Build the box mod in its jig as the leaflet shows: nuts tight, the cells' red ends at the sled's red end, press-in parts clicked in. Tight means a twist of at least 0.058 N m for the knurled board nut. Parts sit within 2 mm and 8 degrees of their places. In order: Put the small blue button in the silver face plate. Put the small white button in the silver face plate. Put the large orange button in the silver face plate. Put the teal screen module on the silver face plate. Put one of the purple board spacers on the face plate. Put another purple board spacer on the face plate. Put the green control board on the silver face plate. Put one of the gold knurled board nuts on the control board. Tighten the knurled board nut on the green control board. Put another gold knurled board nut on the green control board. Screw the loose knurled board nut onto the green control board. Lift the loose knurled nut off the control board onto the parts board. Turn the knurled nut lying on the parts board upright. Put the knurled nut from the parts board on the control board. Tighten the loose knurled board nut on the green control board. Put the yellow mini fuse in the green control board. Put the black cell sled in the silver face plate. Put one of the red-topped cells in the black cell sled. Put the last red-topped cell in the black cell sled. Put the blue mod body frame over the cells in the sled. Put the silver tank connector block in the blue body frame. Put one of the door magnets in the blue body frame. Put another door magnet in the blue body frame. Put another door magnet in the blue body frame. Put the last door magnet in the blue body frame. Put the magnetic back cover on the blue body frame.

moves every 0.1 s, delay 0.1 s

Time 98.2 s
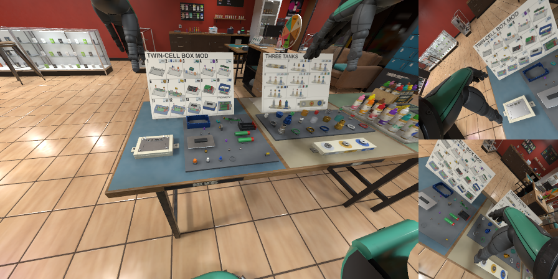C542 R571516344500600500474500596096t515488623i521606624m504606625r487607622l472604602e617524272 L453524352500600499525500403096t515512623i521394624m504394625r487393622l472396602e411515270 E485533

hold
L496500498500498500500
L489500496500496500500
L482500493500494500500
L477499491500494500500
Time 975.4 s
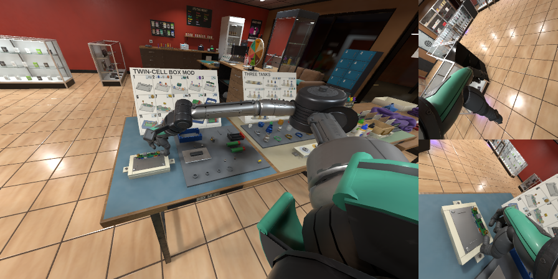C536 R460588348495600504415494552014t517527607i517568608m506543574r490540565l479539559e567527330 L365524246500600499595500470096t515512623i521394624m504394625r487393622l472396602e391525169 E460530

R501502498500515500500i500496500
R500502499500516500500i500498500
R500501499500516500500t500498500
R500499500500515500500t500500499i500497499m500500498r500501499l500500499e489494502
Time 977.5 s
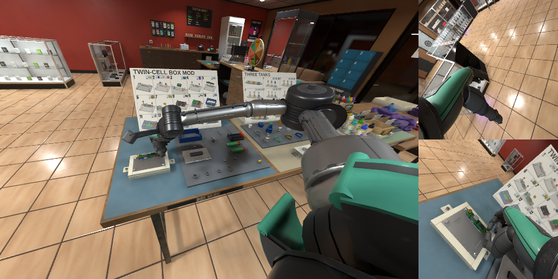C536 R460589347497600505438495579000t517537606i519556607m506543570r490540563l479539557e561527331 L365524246500600499595500470096t515512623i521394624m504394625r487393622l472396602e391525169 E460530

R501499500500515500500m500500497r500500497l500500498
R500500499501517500500m500500497r500500497l501501498e486496503
R500500499501517500500
R500500499500517500500m500500497r500501497l500501498
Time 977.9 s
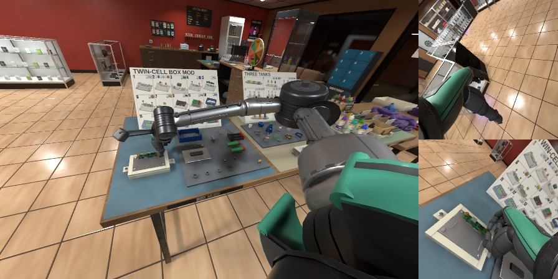C536 R460588347498600506455494589000t517537606i519556608m507544567r490540560l479540554e557526332 L366524246500600499595500470096t515512623i521394624m504394625r487393622l472396602e391525169 E460530

R500500500500517500500
R500500499500517499500
R500500499500517499500t504521485m500501498r499501499l500501498e481495501
R500500499500516500500
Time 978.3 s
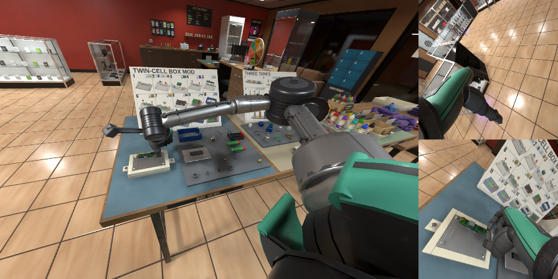C536 R460588346500600506478494597000t517537606i519556608m507544564r491541557l479541552e551525332 L366523246500600499595500470096t515512623i521394624m504394625r487393622l472396602e391525170 E460530

R500500499500516500500
R500500499500517500500m500501499r500502499
R500500500500513500500
R500500500500507500500
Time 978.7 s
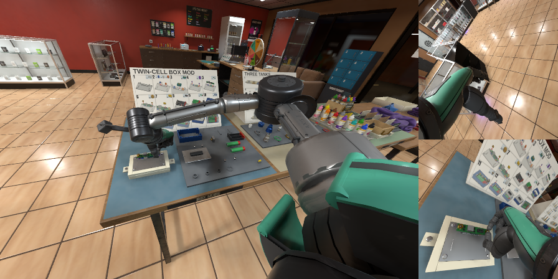C536 R460589346501600505502495600000t517537606i519556608m507545563r490542556l478542551e543524333 L365524246500600499595500470096t515512623i521394624m504394625r487393622l472396602e391525170 E460530

hold
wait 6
Rt504517489i504483489
Rt501507496i501493496
Rt500499500i500501500
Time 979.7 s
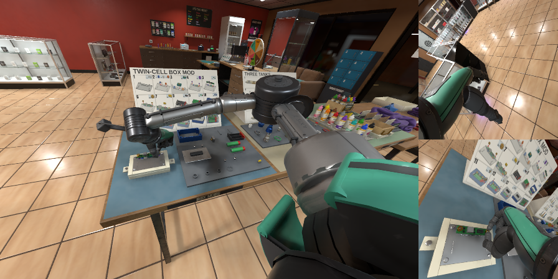C536 R460588346501600505505495600000t517536606i519556608m507545562r490543556l478542551e542525333 L366524246500600499595500470096t515512623i521394624m504394625r487393622l472396602e391525170 E460530

hold
Rt500498500i500502500
Rt500497500i500503500
Rt500495500i499505500
Rt500497500m500499502r500499501l500499501
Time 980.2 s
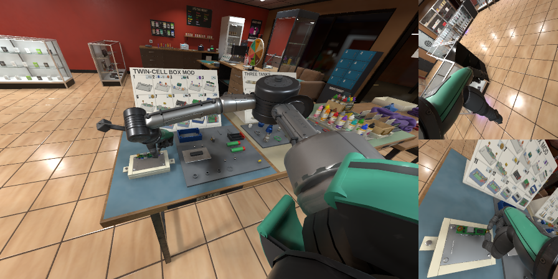C536 R460589346501600505505495600002t517534606i519558608m507545562r490543556l478542551e542525333 L366524246500600499595500470096t515512623i521394624m504394625r487393622l472396602e391525170 E460530

Rm500499505r500497503
Rm500499506r500498506l500499504
Rm500500506l500499504
Rm500500506r500500503l501499506
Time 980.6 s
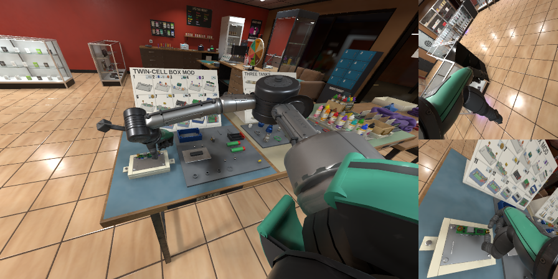C536 R460589346501600505505495600007t517532606i518562608m507544567r490540559l478541552e542525333 L366524246500600499595500470096t515512623i521394624m504394625r487393622l472396602e391525170 E460530

Rm500499505r500500502
Rt501501501r500500502l501499504
Rr500500502l500500502
Rm500500501r500500502l500500501
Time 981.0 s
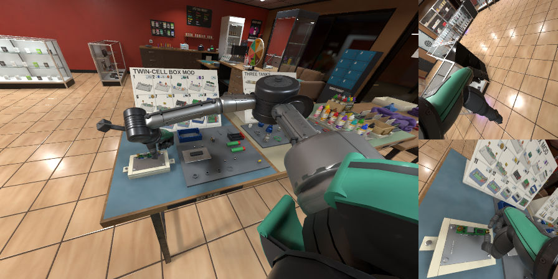C536 R460589346501600505505495600005t518532607i518562608m507543574r490540565l479539559e542525333 L366524246500600499595500470096t515512623i521394624m504394625r487393622l472396602e391525170 E460530

Rr500500502
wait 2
R500500500
R500501500
R500502500
R500502500
hold
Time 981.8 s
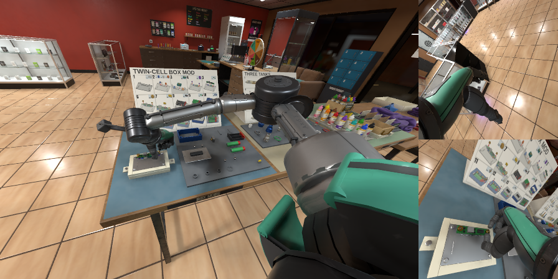C536 R460589347501600505505495600005t518532607i518562608m507543574r490540566l479539559e541525333 L366524246500600499595500470096t515512623i521394624m504394625r487393622l472396602e391525169 E460530

hold
Rt500504500i501495500
hold
Ri501495500
Ri501495500
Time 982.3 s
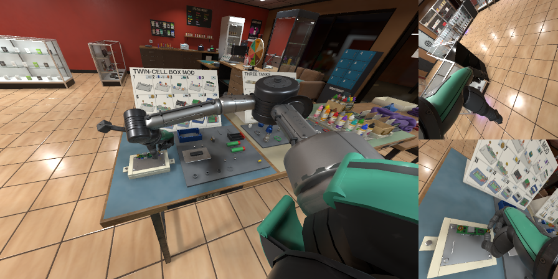C536 R460589347501600505505495600001t518535607i518559608m507543574r490540566l479539559e541525333 L366524246500600499595500470096t515512623i521394624m504394625r487393622l472396602e391525170 E460530

Rt500499499i500498499
Rt500501497i500497497m500500498r500500498l500500498
Rt500502497i500497497m500500497r500500497l501500497
Rt501505498i501496498m500500497
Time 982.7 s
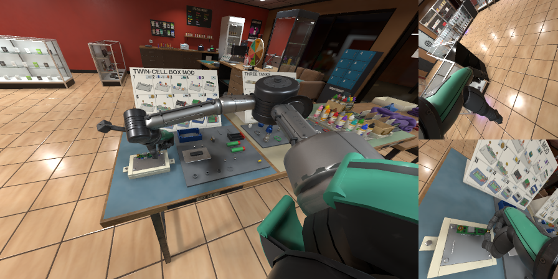C536 R460589347501600505505495600000t517535606i519556607m507543573r490540565l479539558e541525333 L365524246500600499595500470096t515512623i521394624m504394625r487393622l472396602e391525170 E460530

Rt501504499m500500497r500500497l501501497
Rm500500497r500500497
Rm500500497l500500498
Rm500500497r500500497l500500498
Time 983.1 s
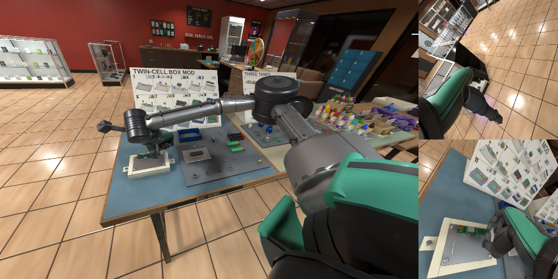C536 R460589347501600505505495600000t518536606i519556607m507543569r490540561l479540555e541525333 L366524246500600499595500470096t515512623i521394624m504394625r487393622l472396602e391525170 E460530

R500499500m500500497l500500498
R500498500
R500497500m500501498r500501498l500501499
R500497500
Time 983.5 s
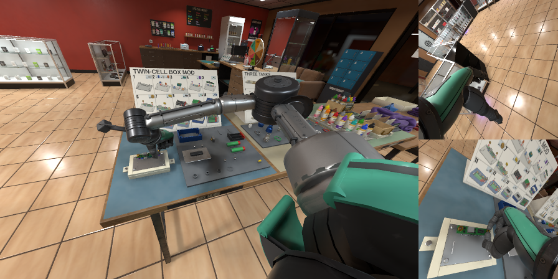C536 R460589347501600505505495600000t518536606i519556607m507543566r490540558l479540553e541525333 L366524246500600499595500470096t515512623i521394624m504394625r487393622l472396602e391525169 E460530

hold
Rm500501499r499501499l500501499
hold
hold
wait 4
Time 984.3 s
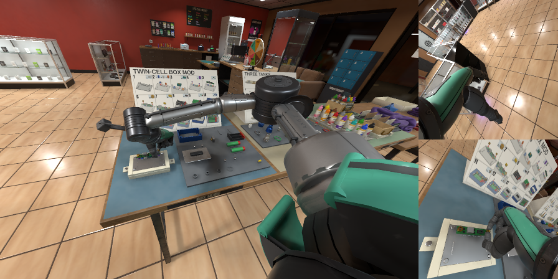C536 R460588347501600505505495600000t518536606i519556607m507545564r490542557l478542552e542525333 L366524246500600499595500470096t515512623i521394624m504394625r487393622l472396602e391525169 E460530

hold
R500500499
R500501499
hold
R500501500
R500501500
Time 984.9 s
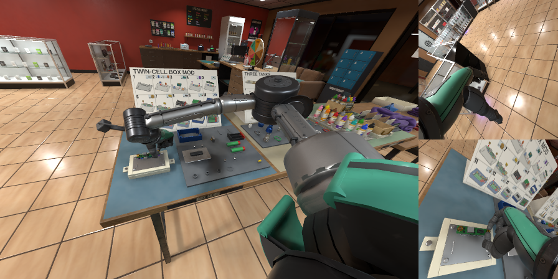C536 R460589346501600505505495600000t518536606i519556607m507545564r490542557l478542552e541525333 L366524246500600499595500470096t515512623i521394624m504394625r487393622l472396602e391525169 E460530

hold
R501501500
hold
R500501500
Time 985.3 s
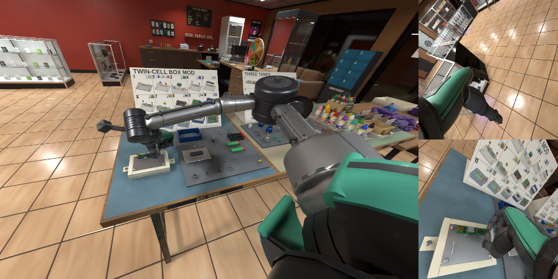C536 R460589347501600505505495600000t518536606i519556607m507545564r490542557l478542552e541525333 L366524246500600499595500470096t515512623i521394624m504394625r487393622l472396602e391525169 E460530

hold
hold
hold
R500497500
R500494500
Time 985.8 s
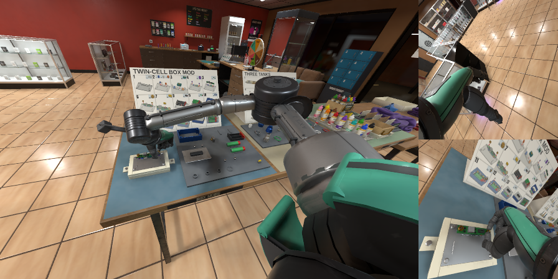C536 R460589347501600505505495600000t518536606i519556607m507545564r490542557l478542552e541525333 L366524246500600499595500470096t515512623i521394624m504394625r487393622l472396602e391525169 E460530

R501492500
R501492499500499499500
R505491499500496499500
R509491499500491499500
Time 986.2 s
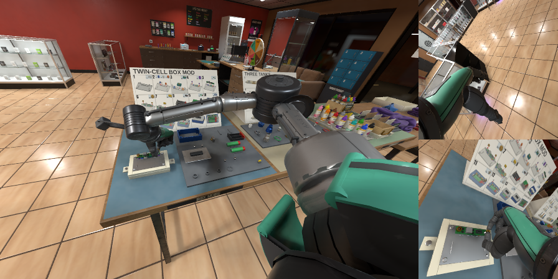C536 R461586346502600505503495600000t518536606i519556607m507545564r490542557l478542552e543524333 L365524246500600499595500470096t515512623i521394624m504394625r487393622l472396602e391525169 E460530

R516492499500486498500e526494498
R520494498500482497500
R522494498500481497500
R522496498500481498500
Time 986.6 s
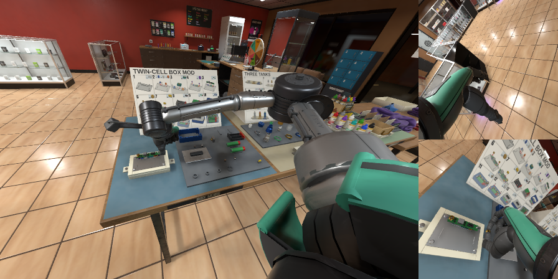C536 R468583346504600506479495598000t518536606i519556607m507545564r490542557l478542552e556523332 L366524246500600499595500470096t515512623i521394624m504394625r487393622l472396602e391525169 E460530

R521497498500481498500
R521497498500480497500
R521497498501480497500
R522497497501480498500
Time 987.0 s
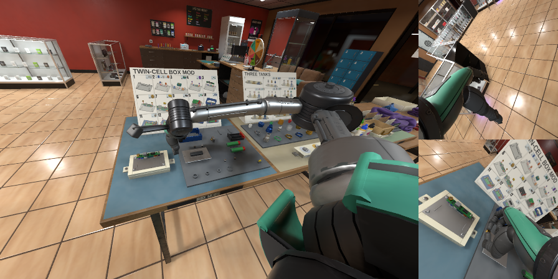C536 R477582345505599509453495588000t518536606i519556607m507545564r490542557l478542552e572526328 L365524246500600499595500470096t515512623i521394624m504394625r487393622l472396602e391525169 E460530

R522497497501481498500
R522498498501481498500
R521499498501480498500
R521498498501480498500
